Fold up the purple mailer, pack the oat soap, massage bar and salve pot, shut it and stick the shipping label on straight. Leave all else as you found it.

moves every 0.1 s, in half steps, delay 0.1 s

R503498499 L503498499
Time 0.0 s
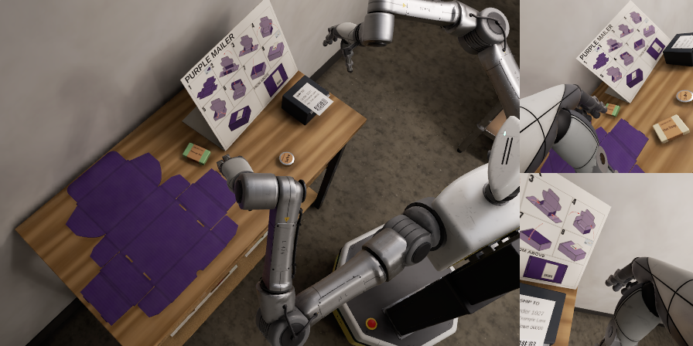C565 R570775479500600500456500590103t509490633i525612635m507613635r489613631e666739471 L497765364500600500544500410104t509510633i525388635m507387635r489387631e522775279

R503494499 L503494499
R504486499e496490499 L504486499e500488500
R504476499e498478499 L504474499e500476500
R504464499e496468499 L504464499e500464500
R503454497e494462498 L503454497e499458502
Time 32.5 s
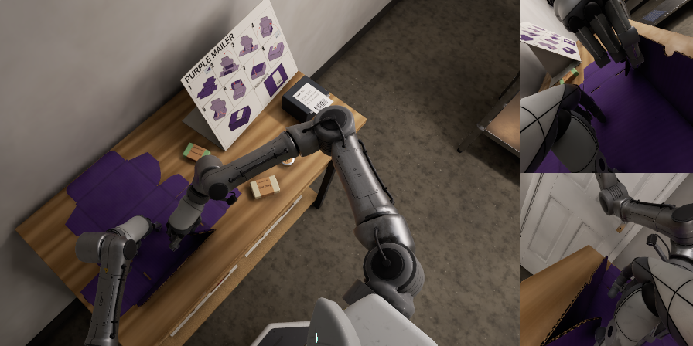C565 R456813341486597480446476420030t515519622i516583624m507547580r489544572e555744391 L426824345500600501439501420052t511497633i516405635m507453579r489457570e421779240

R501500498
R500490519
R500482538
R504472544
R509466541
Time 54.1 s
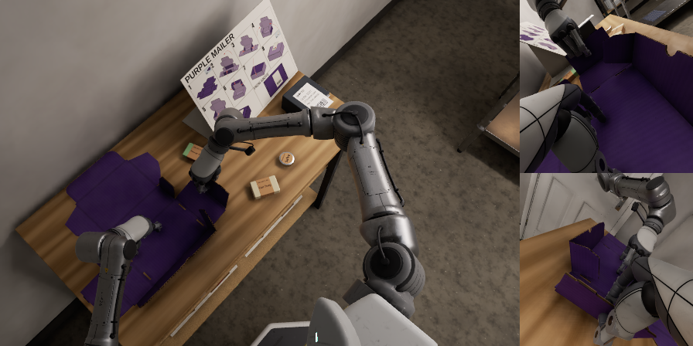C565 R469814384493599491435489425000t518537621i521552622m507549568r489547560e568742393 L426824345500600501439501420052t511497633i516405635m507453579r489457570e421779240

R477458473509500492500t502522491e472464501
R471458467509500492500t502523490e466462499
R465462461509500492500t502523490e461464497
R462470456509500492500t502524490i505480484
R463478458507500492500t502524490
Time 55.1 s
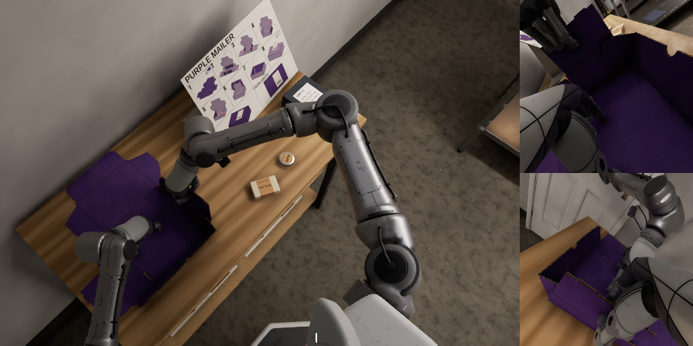C565 R457801371504600504435506424000t517536622i521549622m507549568r489548560e554729392 L426824345500600501439501420052t511497633i516405635m507453579r489457570e421779240

Rt502521492i504483487
Rt501509497i502493495
Rt500499500i500501500
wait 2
Rt500501500i500501501
Rt500500499i499503501
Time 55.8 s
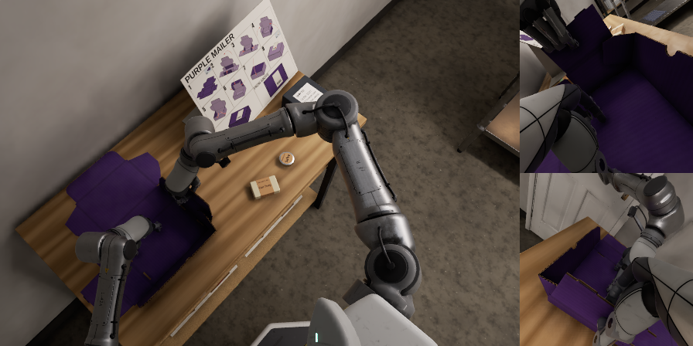C565 R457801371503600504435505425002t516531622i521550622m507549568r489547560e554729392 L426824345500600501439501420052t511497633i516405635m507453579r489457570e421779240

Rt500497500i499508502m500500502r500499502
Rt499493499i498515501m500498505r500497504
Rt498489500i497519501m499498510r500497509
Rt498486501i498518500m499499505r500498507
Rt497482505i498515500m500498505r500499507
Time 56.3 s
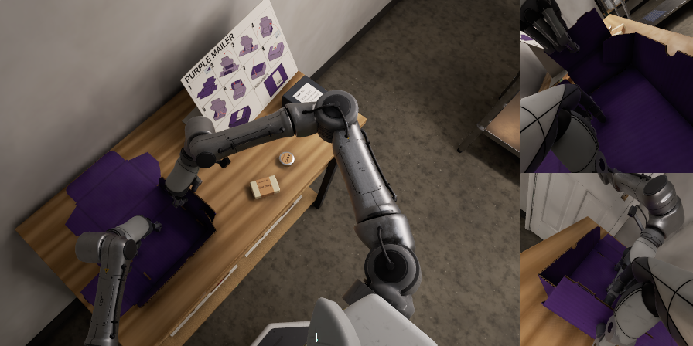C565 R457801371503600504435505425019t515522622i518568623m507547575r489544567e554729392 L426824345500600501439501420052t511497633i516405635m507453579r489457570e421779240

Rt496479508i499513501m500500503
Rt497483507i499512504m500500504
Rt498488504i500509507
Rt498487500i500508509
Rt499496502i500507508m500500501
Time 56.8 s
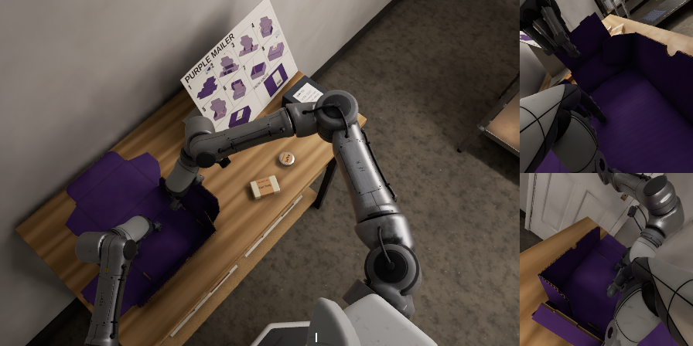C565 R457801371503600504434505425057t510494631i517589631m507547580r489543571e554729392 L426824345500600501439501420052t511497633i516405635m507453579r489457570e421779240

Rt500503503i499507505
Rt501507503i500505502
Rt501507502
Rt501505501i500501500
hold
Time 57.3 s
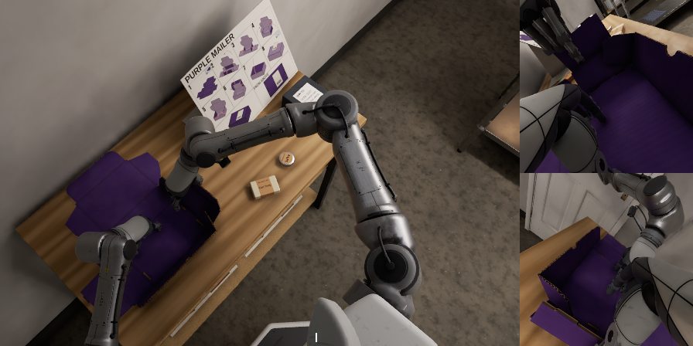C565 R457801371503600504434505425058t510497634i516596636m507547580r489543572e554729392 L426824345500600501439501420052t511497633i516405635m507453579r489457570e421779240

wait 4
Rt500500499
Rt500499500
hold
hold
hold
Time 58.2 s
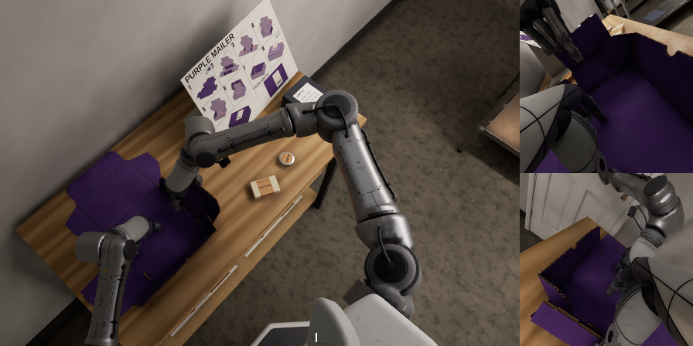C565 R457801371503600504434505425057t510498634i516596636m507547580r489543572e554729392 L426824345500600501439501420052t511497633i516405635m507453579r489457570e421779240

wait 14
Rt500501499
hold
hold
Rt500499500
hold
R500500500
R515504518494500504500
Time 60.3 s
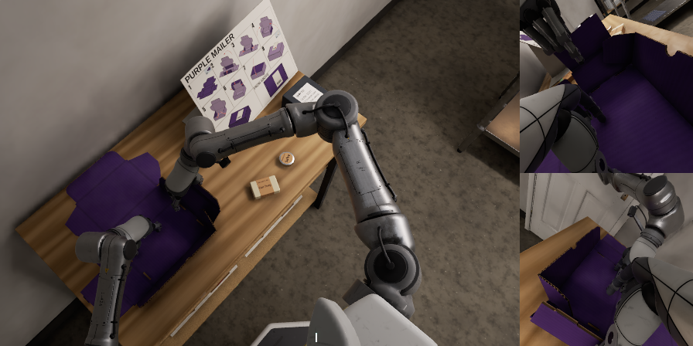C565 R457801371503600504434505425058t510497633i516596636m507547580r489543572e554729392 L426824345500600501439501420052t511497633i516405635m507453579r489457570e421779240

R535508541488500511500
R542510550485500514500
R537510542483500513500t500501501
R525494527486500510500t500502501
R515476518489500509500t500503501e525498502
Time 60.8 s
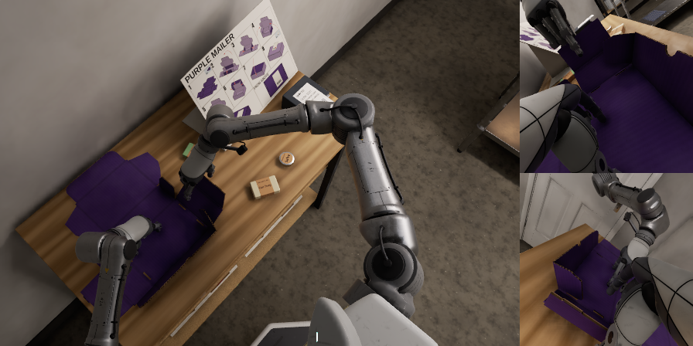C565 R466803380492599491435488425057t510498634i516596636m507547580r489543572e567735394 L426824345500600501440501420052t511498633i516405635m507453579r489457570e421779240

R503456505492500506500
R494444494497502501500t500503500 L502524494
R475454468501510498500t500503500 L498502493501492498500
R455476447502520494500t500503500 L492472491503484499500
R445488433504526493500t500503500e457470496 L492440485507476498500r500500501
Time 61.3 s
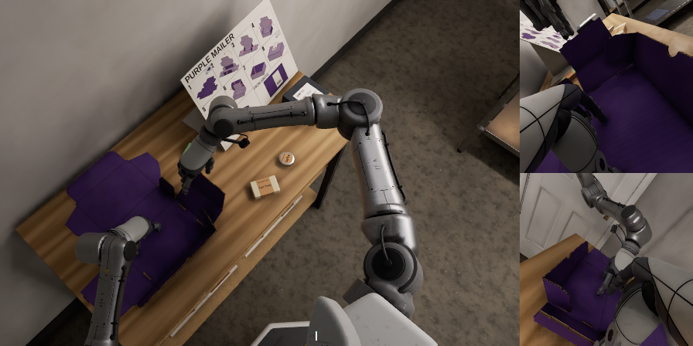C565 R461793376491599489429486431053t511502634i516596636m507547580r489543572e567729394 L425822344500600502444502417049t511494634i516404635m507453579r489457570e420779237

R445488426504528493500t500503500e451462494 L494420473509470497500t500501500i500499500m500500501r500500502e491496478
R450498428504528495500e448468491 L505430455512468496500t500501500e491510438
R454514436506528496500e444482490 L515450437514466496500
R462540449506530496500e453504490 L522474423511466498500
R471562461505530497500e457524490 L527486414509468497500e511522449
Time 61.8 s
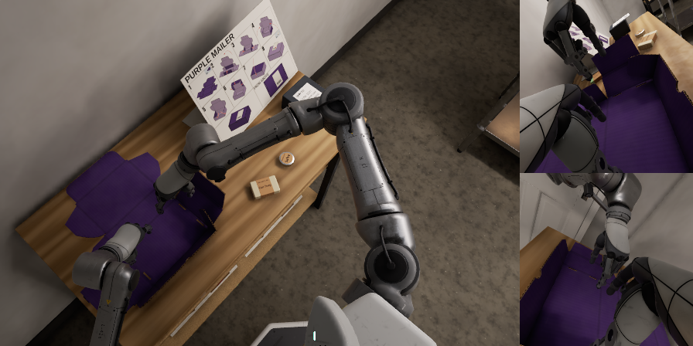C565 R449794361495600495415493448050t511505634i516596636m507547580r489543572e557722393 L426807334501599511468511406050t511495634i516404635m507453580r489457572e418782224

R479578468503528497500 L531494409510468495500e533548401
R482580471503528497500 L532494405512468496500e547552398
R487580475506526496500 L531496407509470497500
R490576480505524497500 L531496415508472496500
R492566487503516499500 L524496428507476498500
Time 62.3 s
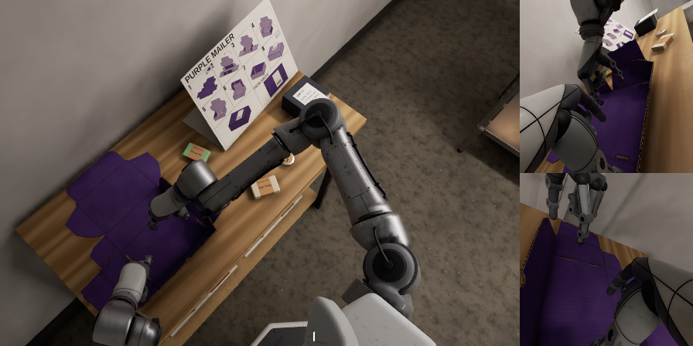C565 R443813354500600499404500471050t511505634i516596636m507547580r489543572e548734390 L433805311499598521496521402050t511495634i516404635m507453580r489457572e427794197

R496556492 L520498441504482499500
R499544497 L514498465503488499500
R503534499
R502526501 L503500499
R504530501i500498500
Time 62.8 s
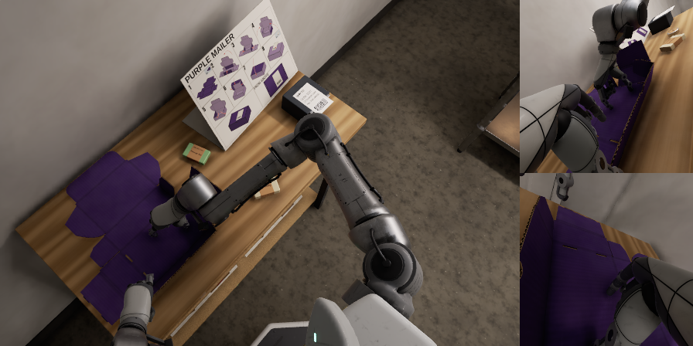C565 R442824352500600499403500476050t511504634i516596636m507547580r489543572e546746388 L437805301498597524508525403050t511495634i516404635m507453580r489457572e436799185

R506532502t500507500i500493500m500500498r500500498
Rt500511500i501490500m500500496r500500497
Rt500510500i501492500r500500497
Rt500509501i501495501m500500497r500500497
Rt501507501i501497501m500500497r500500497
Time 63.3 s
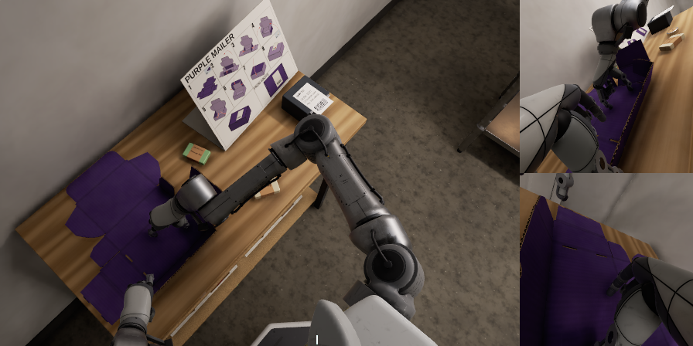C565 R442824352499600500403499476052t511502634i516594635m507547577r489543569e545747388 L437805301498597524508524403050t511495634i516404635m507453580r489457572e436799185

Rt501506501i501498501m500500497r500500497
Rt500505500i500499500r500501498 L499500502
L499502504
Rm500500501r500501501
Ri500500501
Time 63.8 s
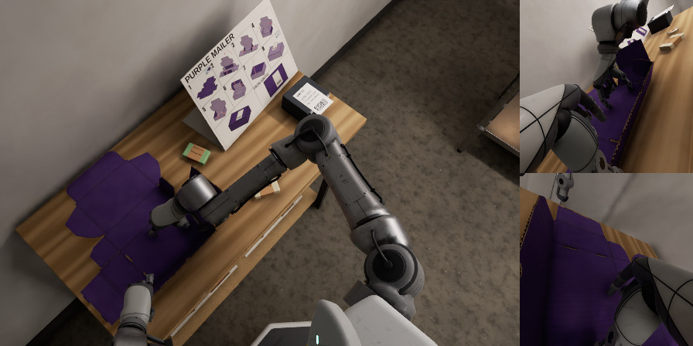C565 R442824352499600500403499476052t511503633i516594635m507547573r489544565e545747388 L437805301498597524508524403050t511495634i516404635m507453580r489457572e436799185

Rt500504501m500500502r500500502
Rm500500502r500499502
Ri500501500m500500502r500499502 L499506502t501497499i500505497
Ri501500500m500500502 L497520503t502494496i500508494
Rt501507500i501497500m500500501 L495532503t502491492i500511491
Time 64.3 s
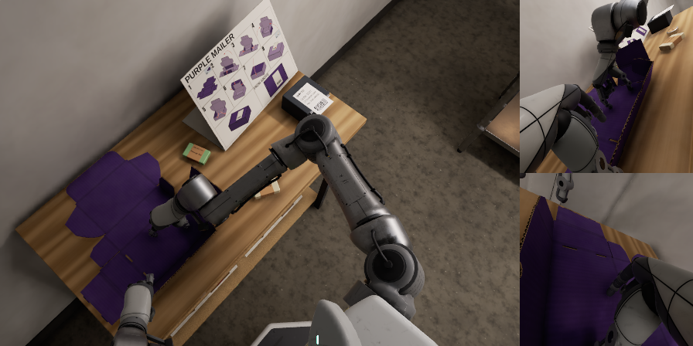C565 R442824352499600500403499476051t511503634i516594636m507547576r489544568e545747388 L437806301498597524508524403047t512493633i516407634m507453580r489457572e436799185

Ri501498500m500500499r500501499 L494536504t503490490i500505495
Rt500505500m500500498r500501498 L494532506t501496495i500504495
Ri500499501 L491528508t501497496i500502497
Rt500504501i500499501r500499500 L493526508t499498502i500504499r500500499
Ri500500501m500500501 L494524506t500502502i500500499r500500499
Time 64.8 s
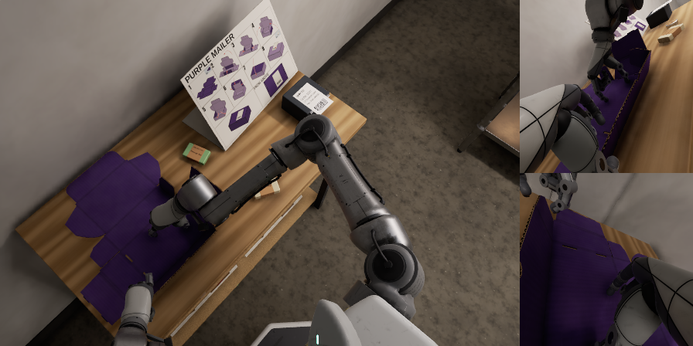C565 R442824352499600500403499476051t511503633i516594635m507547575r489544567e545747388 L435815302498597524508524403031t514482624i516417624m507453580r489457571e440802184

Rm500500502r500499502 L494520506t500499499i500500499r500499500
Rt500503501 L494518506t500496500i501504499m500500499r500500499
Rt500505500i500499500 L492510510500506500500t500500499i500500499m499500500r500500501
Rt500506500i500498500 L483492520500518500500t500500498i500499500
Rt501508500i501496500m500500498r500501498 L473478529500528500500m500500501r500500501
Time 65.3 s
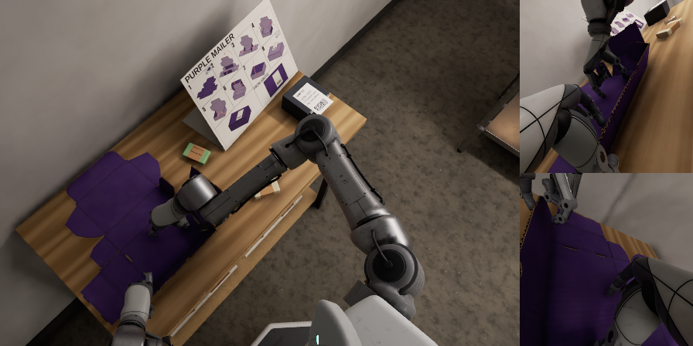C565 R442824352499600500403499476051t511503633i516595635m507547577r489543569e545747388 L432818305499597524502524403030t514482624i517418623m506453580r489457571e437800185

Rt501507500i501497500m500500497 L470472538500532500500
Rt500506501i500498501r500501498 L472472545500534500500
Rt500505501i500499501m500500499 L478476552501534498500t500499500e444450555
Rm500500501 L487482559501534498500t500498500
Rt500504501i500501500m500500502r500499501 L496492562500532500500
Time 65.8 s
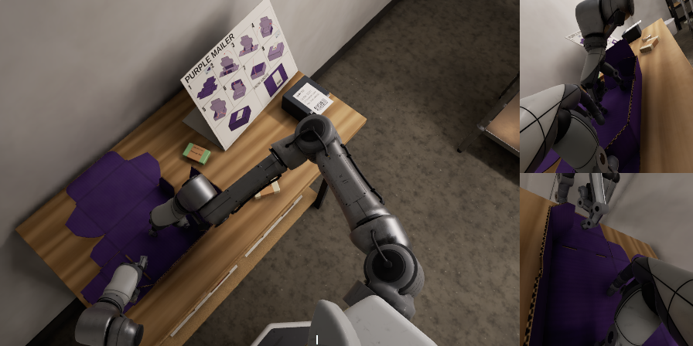C565 R442824352499600500403499476051t511503634i516594636m507547574r489545566e545747388 L427813317507597523473524407032t514483623i517417624m507453580r489457572e421786198

Rt500505500i501500500 L507496559500532500500
Rt501506500i501498500 L524498553501534498500t501498500
Ri500499500 L537498542500534500500
Rt500505501m500500499 L547502531500532500500
Ri500500501 L551502519500532500500
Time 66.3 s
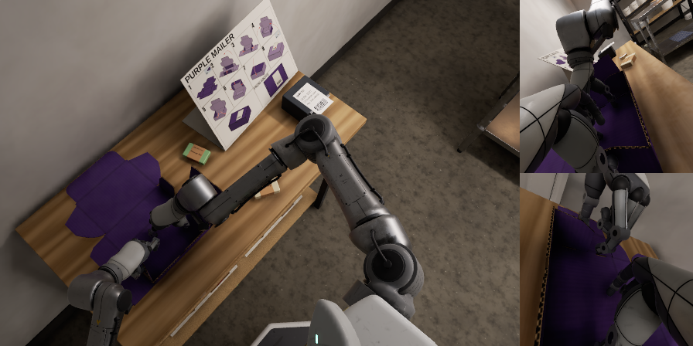C565 R442824352499600500403499476051t511503633i516595635m507547576r489544567e545747388 L432812329512597520448524418031t514482623i517417624m507453580r489457572e417781212

Rt500504501m500500501 L550504508500532500500
Rr500500501 L544504500500532500500t500498500
L537506496501532498500
Rt501507500i501497500 L525504494501528498500
Rt501511500i501493500m500500497r500501498 L514502496498516499500
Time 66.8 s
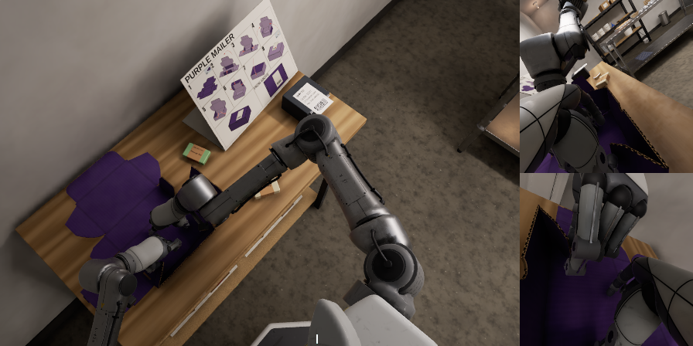C565 R442824352499600500403499476051t511503634i516594636m507547577r489544568e545747388 L444813329518597517427525437030t515481623i517417624m507453580r489457572e417780221

Rt501512500r500500497 L496496499
Rt501509501i501495500m500500497 L473488499
Rt500507501i500496500m500500497r500501497 L458478494t500500499
Rt500506501i500498501m500501498 L457470490
Rt500505501i500499501m500501500r500501500 L463464485t500501500
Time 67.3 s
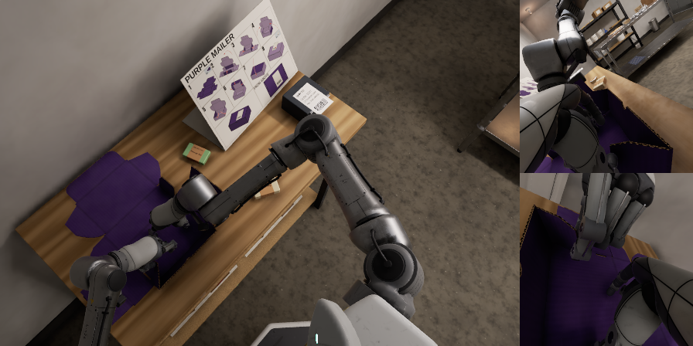C565 R442824352499600500403499476051t511503633i516594635m507547573r489544564e545747388 L439810328519597515424524440029t515480622i517417624m507453580r489457572e415777222

Rm500500502r500500502 L470460482
Rt500504500m500500503r500499503 L479464482
Rt500507500i500497500 L489480490
Rt501509500i501495500m501500500r500499500
Rt501508501i501496500m500500498r500501498
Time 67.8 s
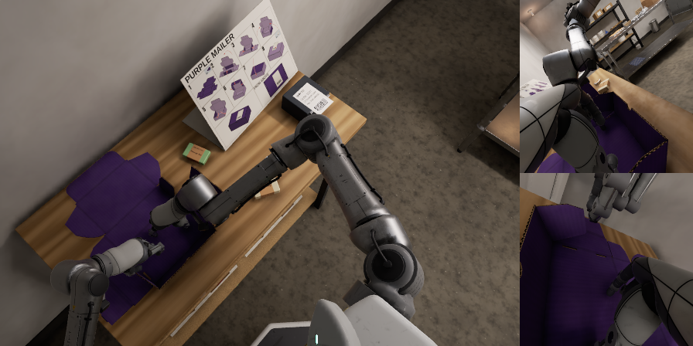C565 R442824352499600500403499476052t511503633i516594636m507548575r489544567e545747388 L434802324519597515424524440030t514481622i517417624m507453580r489457572e412772219

Rt500506501i500498500
Rm500500499r500501500
Rt500505500i500499500m500500501r500499501
Rt500504500m500500502r500499502 L479498487501498498500
Ri500500501m500500503r500499502 L443492462503494499500
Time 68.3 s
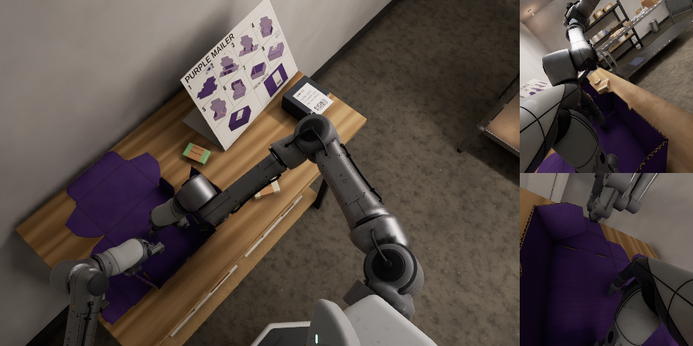C565 R442824352499600500403499476052t511503633i516594635m507547574r489545566e545747388 L433802324519597515424524440030t514481622i517417624m507453580r489457572e412772219

Rr500500502 L415496444503490497500
Ri500500501m500500502r500500502 L405506438501490496500
Rm500500502r500500502 L403520442501490496500
L408532448503490497500
L417546453503490497500
